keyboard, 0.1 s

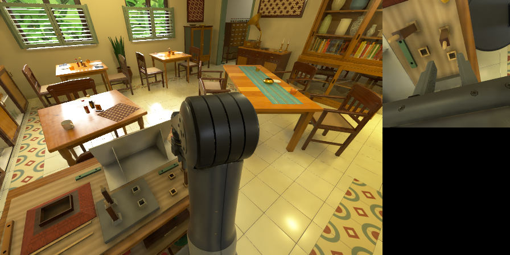R -37 525 454, -1 100 -1, 58 0 -81, 36. Base. Camera 719, 0 59 81, 100 0 0

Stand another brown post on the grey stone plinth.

> d3 f3 w2
